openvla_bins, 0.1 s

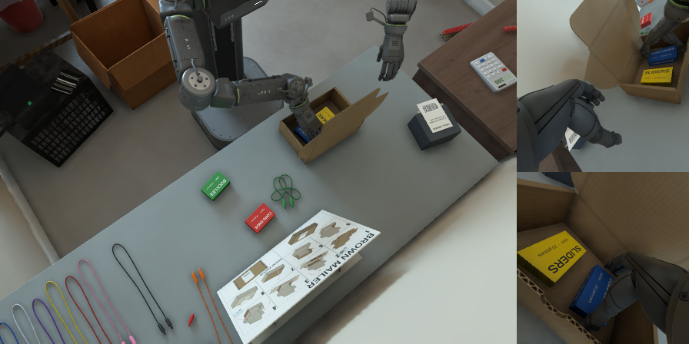R 177 -141 1249, 2 37 93, 67 69 -29, 81, tips 12 -15 101, 17 91 103, 3 94 103, -11 94 100, -23 91 84. L 394 -334 1172, -2 39 92, 0 -92 39, 62, tips 13 -2 104, 18 -76 105, 3 -77 105, -11 -77 102, -22 -75 92. Base. Camera 1939, 1 -33 -94

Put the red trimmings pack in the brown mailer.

127 123 111 128 128 128 255 128 128 128 128 128 128 128 128 128 128 128 128 128 128 128 128 128 128 128 128 128 196 128 128 128 128 128 128 128 128 128 128 128 128 128 128 128 128 128 128
